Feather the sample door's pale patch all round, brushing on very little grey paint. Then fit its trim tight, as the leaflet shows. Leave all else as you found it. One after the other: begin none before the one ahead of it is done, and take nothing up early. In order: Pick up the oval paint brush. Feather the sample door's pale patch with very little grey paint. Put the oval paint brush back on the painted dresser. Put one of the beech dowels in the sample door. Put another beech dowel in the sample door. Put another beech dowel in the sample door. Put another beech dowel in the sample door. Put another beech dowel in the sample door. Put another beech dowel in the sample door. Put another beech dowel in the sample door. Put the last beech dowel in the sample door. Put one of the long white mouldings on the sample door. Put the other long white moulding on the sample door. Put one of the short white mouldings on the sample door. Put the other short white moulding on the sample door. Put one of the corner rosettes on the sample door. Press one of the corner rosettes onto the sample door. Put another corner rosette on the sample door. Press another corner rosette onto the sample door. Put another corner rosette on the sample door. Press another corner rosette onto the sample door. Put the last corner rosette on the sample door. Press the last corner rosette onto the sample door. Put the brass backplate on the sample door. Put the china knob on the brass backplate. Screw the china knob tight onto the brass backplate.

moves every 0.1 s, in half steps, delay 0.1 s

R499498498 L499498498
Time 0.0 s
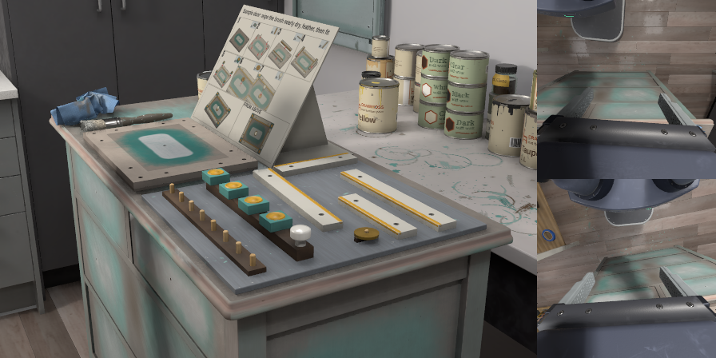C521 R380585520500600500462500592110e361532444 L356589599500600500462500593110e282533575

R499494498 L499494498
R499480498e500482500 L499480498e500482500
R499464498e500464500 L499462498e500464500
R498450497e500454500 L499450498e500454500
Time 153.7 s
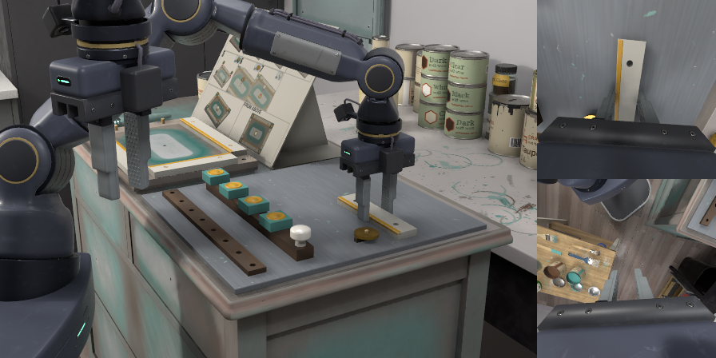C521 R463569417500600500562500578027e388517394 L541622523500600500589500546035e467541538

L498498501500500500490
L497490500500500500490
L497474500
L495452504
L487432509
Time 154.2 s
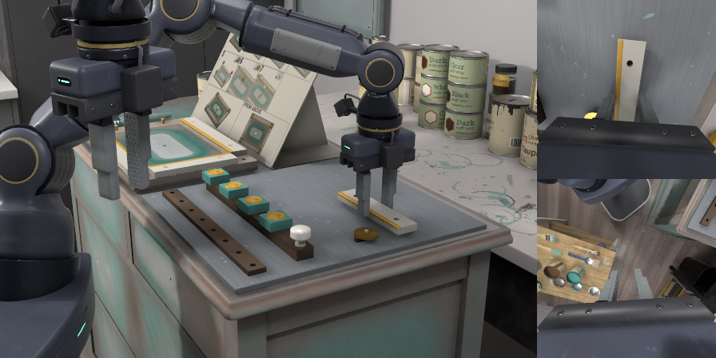C521 R463569417500600500562500578027e388517394 L540617523500600500589500546035e465540538

L468436528
L443458554
L422480576
L414492582
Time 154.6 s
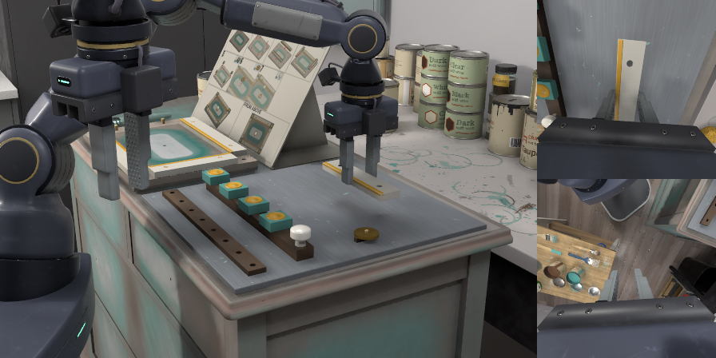C521 R463569417500600500562500578027e388517394 L530608533500600500589500546035e454532545

L415498581501494502500
L414498582501484502500
L417498580500474500500
L415498581500468500500
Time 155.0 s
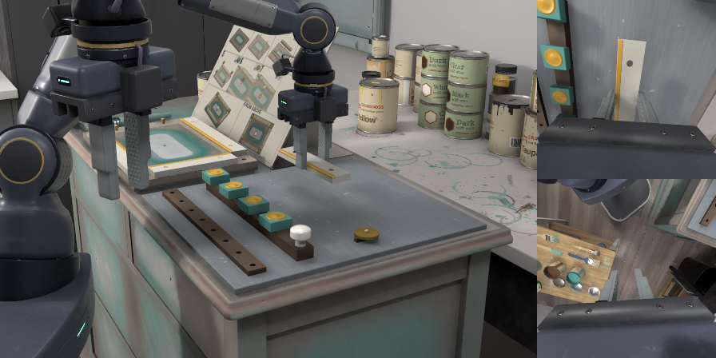C521 R463569417499600500562500578027e388517394 L512608550500600500584500555035e438524551

L415498581500464500500
L415498581500464500500
L417498583500464500500
L422498583501466502500
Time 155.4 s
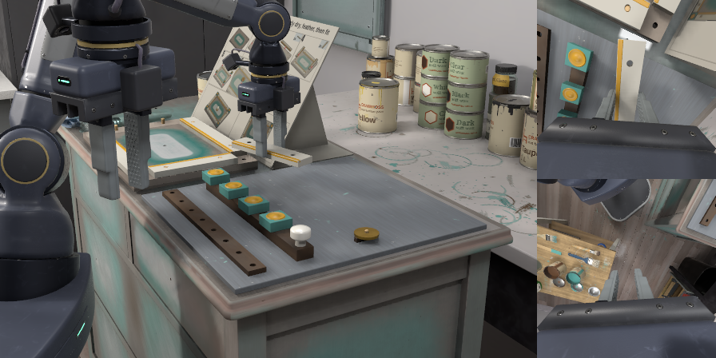C521 R463569417500600500562500578027e389517394 L495608567501600500567499574035e423520553

L423498588501464502500
L424498587500464500500
L423498588500464500500
L424498587500466500500
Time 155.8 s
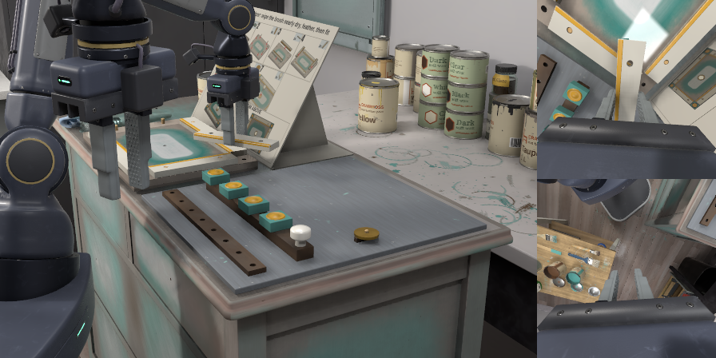C521 R463569417500600500562500578027e389517394 L479608586500600500545500589035e415518553

L424498589501464502500
L424498589501464502500
L424498589500464500500
L424498587500464500500
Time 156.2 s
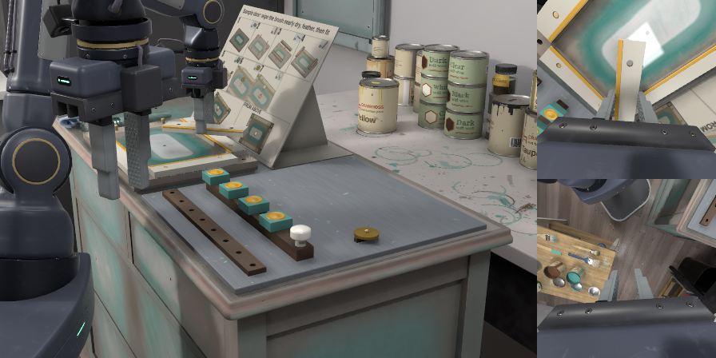C521 R463569417500600500562500578027e389517394 L463608605500600500520500598035e413518553

L423498588500464500500
L426498588500464500500
L424498589502464499500
L424498589501464502500
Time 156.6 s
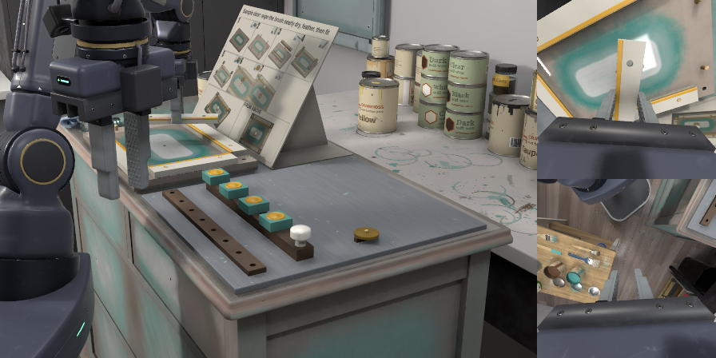C521 R463569417500600500562500578027e389517394 L448608623500600499494501600035e417521557

L423498588501464502500
L424500587500464500500
L428502582502464499500
L442508569503464500500
